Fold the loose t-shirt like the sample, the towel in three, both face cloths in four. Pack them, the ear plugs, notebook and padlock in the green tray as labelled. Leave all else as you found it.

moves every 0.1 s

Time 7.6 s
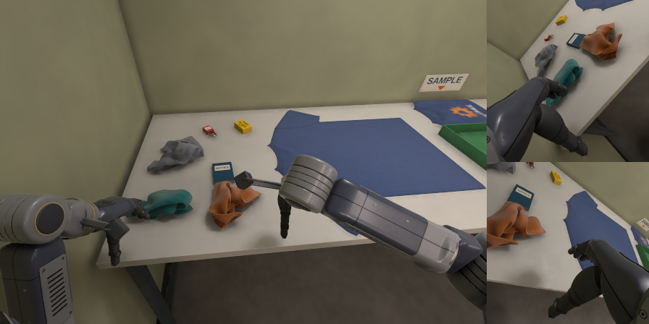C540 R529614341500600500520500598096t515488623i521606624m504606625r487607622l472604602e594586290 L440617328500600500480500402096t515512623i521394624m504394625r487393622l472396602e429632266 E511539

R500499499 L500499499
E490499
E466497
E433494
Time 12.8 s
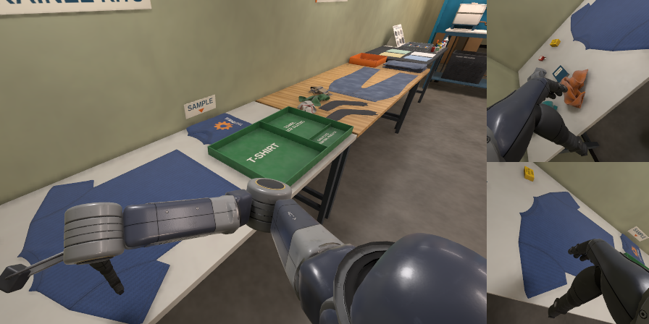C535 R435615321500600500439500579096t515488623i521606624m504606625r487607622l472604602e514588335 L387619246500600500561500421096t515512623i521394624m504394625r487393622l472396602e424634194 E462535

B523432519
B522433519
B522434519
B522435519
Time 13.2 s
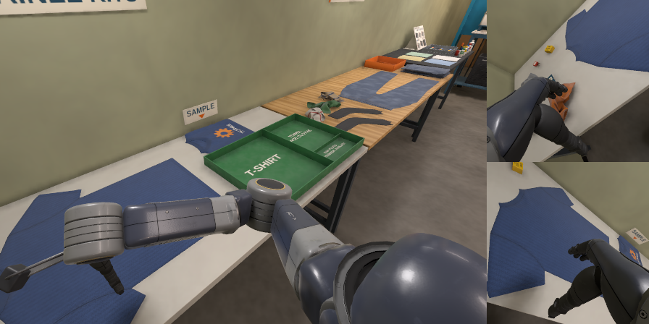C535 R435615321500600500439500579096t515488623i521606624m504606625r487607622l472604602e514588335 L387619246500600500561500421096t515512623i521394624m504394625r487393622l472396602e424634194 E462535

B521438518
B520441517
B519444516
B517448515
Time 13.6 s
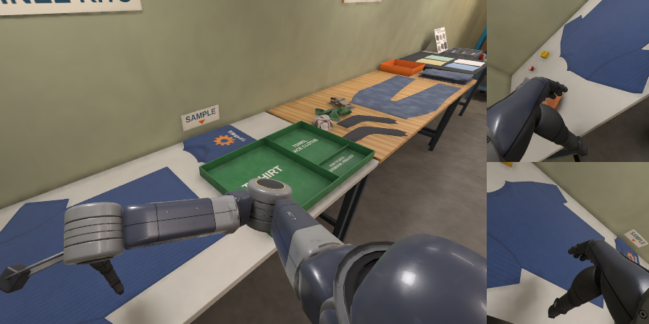C535 R435615321500600500439500579096t515488623i521606624m504606625r487607622l472604602e515588335 L387619246500600500561500421096t515512623i521394624m504394625r487393622l472396602e425634194 E462535

B515452513
B514457512
B512463511
B510468509
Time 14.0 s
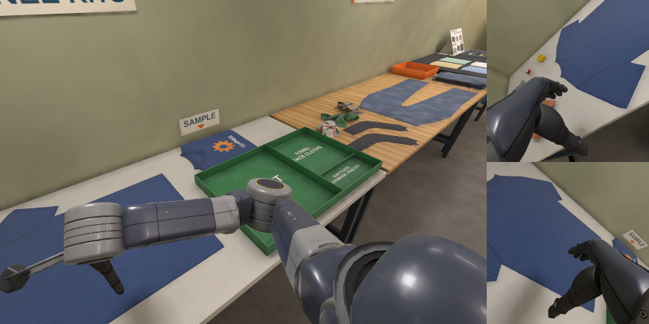C535 R435615321500600500439500579096t515488623i521606624m504606625r487607622l472604602e515588336 L386619245500600500561500421096t515512623i521394624m504394625r487393622l472396602e425634195 E462535

B508474507
B506481506
B504487504
B502493502
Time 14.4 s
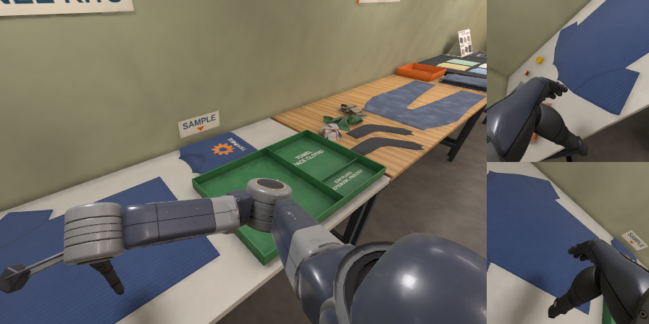C535 R435615321500600500439500579096t515488623i521606624m504606625r487607622l472604602e515588337 L387619245500600500561500421096t515512623i521394624m504394625r487393622l472396602e426634196 E462535

hold
hold
E504501
E521509
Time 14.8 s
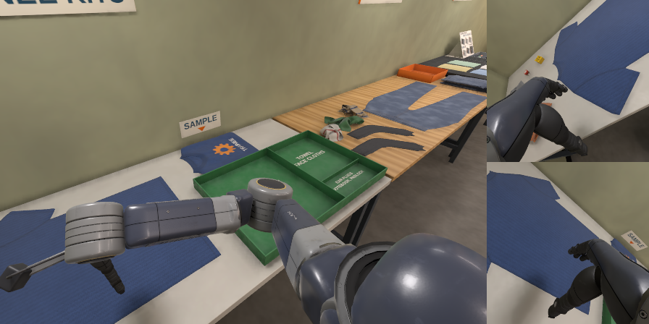C535 R436615322500600500440500580096t515488623i521606624m504606625r487607622l472604602e517588338 L387619247500600500560500420096t515512623i521394624m504394625r487393622l472396602e427634198 E463535

E549521
E574532
E582536
E567529
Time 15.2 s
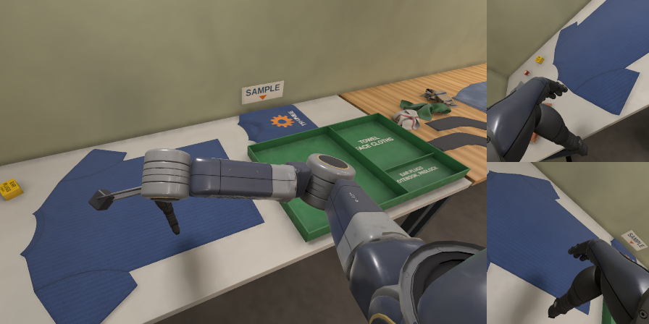C543 R466613339500600500466500594096t515488623i521606624m504606625r487607622l472604602e548585330 L397616281500600500534500406096t515512623i521394624m504394625r487393622l472396602e421631222 E479543

hold
hold
hold
hold
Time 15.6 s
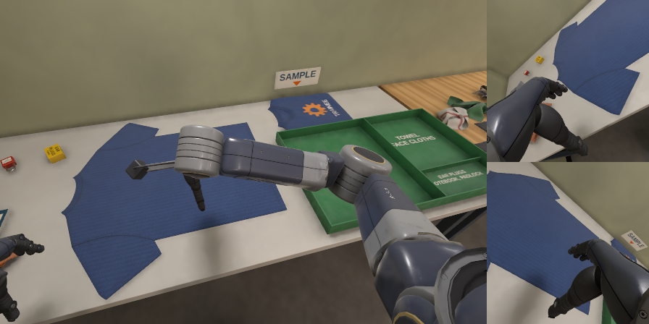C545 R477612342500600500475500597096t515488623i521606624m504606625r487607622l472604602e558584326 L403616291500600500525500403096t515512623i521394624m504394625r487393622l472396602e420630231 E485545

hold
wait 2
R510500503t500503501i500499500m500499500r500498500l500499501 L503500501t500497501i500501500m500501500r500502500l500501501
R519501507t500510503i500495502m500497501r500495500l500496502 L505501503t500491503i500505502m500503501r500506500l500504502
R529502511t500504501m500495500r500495500l500497502 L508503505t500496501m500505500r500505500l500503502
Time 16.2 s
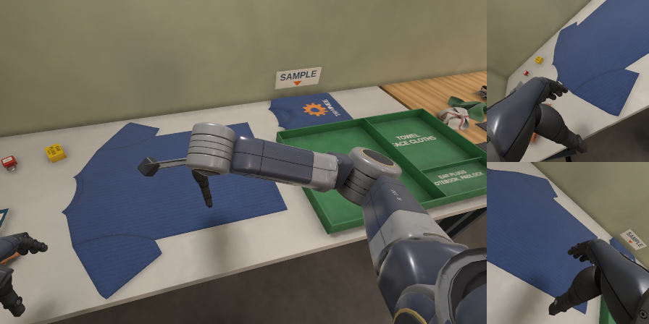C545 R482612344500600500475500597095t515494625i521603625m504604626r488603622l472602604e562585325 L404616292500600500525500403095t515507625i521397625m504396626r488397622l472398604e421630231 E485545

R536504514t500505501i500493501r500495500e536506490 L509506506t500494501i500507501m500503500r500507500l500505502
R538507515m500496500r500495500e538506487 L509507506t500482503i500513502m500505500r500504500
R536508514t500503500m500495500r500495500l500497501e535508485 L509508506t500497500i500503500m500504500r500505500l500502501
R534510513i500497499r500495500l500497502e532509483 L508510506i500501499m500504500r500504500l500503502
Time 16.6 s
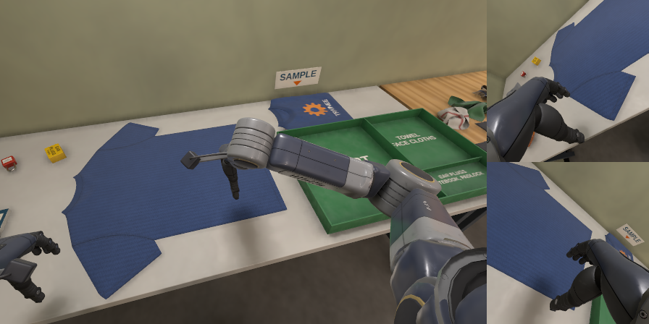C545 R498615351500600500475500597085t515497625i521596626m504598626r488597622l472599605e577588319 L407620296500600500525500403078t515497626i521406627m504401626r488403622l472402605e424632231 E485545

R532512513t500506499m500493499r500495500l500494503e529509482 L507512505t500503498m500507500r500505500l501506503
R530513512t500502500i500496500m500495500r500495500l501493503e526509481 L507512505t500501499i500501499m500504500r500505500
R529514511t500505499i500495500m500495500r500495500l501492503e523509481 L507513505t500495500i500504500m500507500r500505500
R527516510500501500500i500494500m500495500r500495500l500497501e521509481 L507515505t500498500i500504500r500505500l500504501
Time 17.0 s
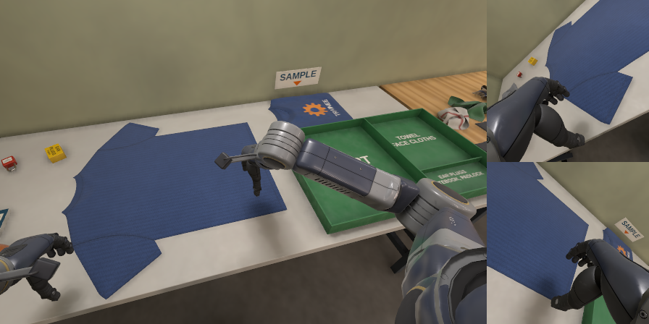C545 R511622356500600500475500597074t515502624i521590625m504592625r488590622l473591608e589592311 L410626298500600500525500403074t515498625i521408626m504409626r488410622l473408608e432634229 E485545

R526517510t500507500i500495500m500491500r500495500l500493501e517508482 L507516504t500494500i500508500m500508500r500505500l500505501
R524517509t500505500i500495500m500495500r500495500e515508482 L507516504t500491500i500504500m500505500r500505500l500506501
R522518508t500509500i500495500m500495500r500495500l500494500e513508483 L506516504i500507500m500508500r500505500l500505500
R520519507t500504500i500495500m500495500r500495500l500495500 L506517504500501500500t500491500r500505500l500504500
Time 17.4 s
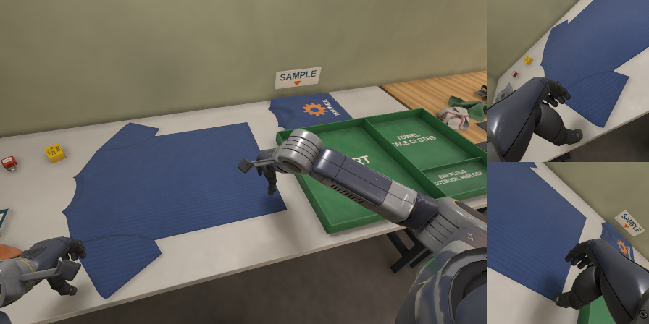C545 R521630361500600499475500597059t515510624i521584625m504584625r488584622l473583609e596596302 L413633300500600500525499403058t515489625i521416626m504417626r488416622l473416609e441635227 E485545

R518520507t500507500i500492500m500491500r500495500l500495500 L506518503t500492500i500508500m500505500r500505500l500504500
R516520506t500504500i500495500m500495500r500495500l500494500 L506518503t500493500i500505500m500505500r500505500l500504500
R514520505t500504500i500495500m500495500r500495500l500496500 L505519502t500497500i500505500m500506500r500505500l500504500
R513522505t500504500i500496500m500497500r500495500 L505520502t500498499m500502500r500505500l500504500
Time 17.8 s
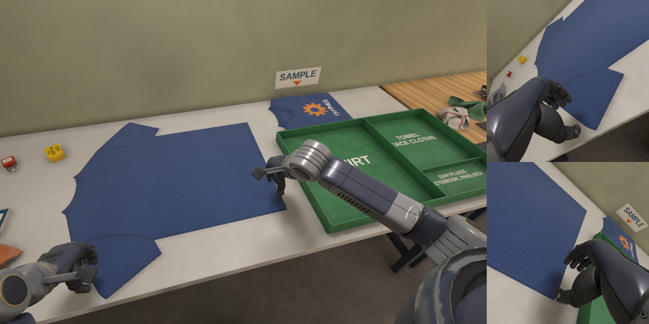C545 R528639364500600499475500597047t515515624i521577625m504577625r488578622l472577609e599600296 L416642302500600499524499403044t515482625i521423626m504424626r488422622l473421609e450636224 E485545

R511525504t500504500m500497500e503508488 L505522502t501486497i500509499m500504499
R510528503t500506500i500497500e502508489 L504525502t500495499i500503499m500502499
R509530502t501514498i500493499m500496499e500510489 L503526501t500503500i500501500m500501500
R506526501t500501500i501500500m499500500e498510491 L503522501t499507501i500497500
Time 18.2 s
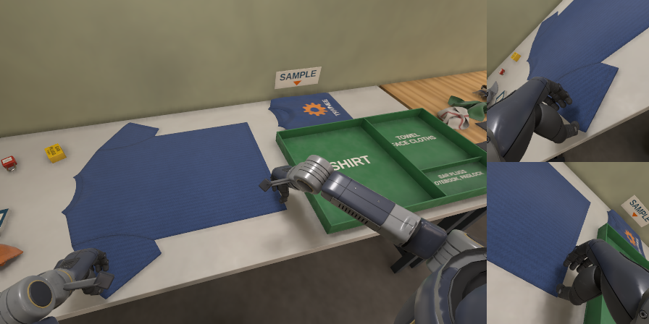C545 R532652365500600499476501597032t516526624i521571625m504573625r488575622l472577609e600604290 L417653303500600499524499403037t515478624i521427625m504425625r488425622l473423609e461635222 E485545

R503518501t500496500i500502500m500501500e498507494 L502516500
R501509500e498504497 L501508499i500499500
Re500501499
hold
R499499498
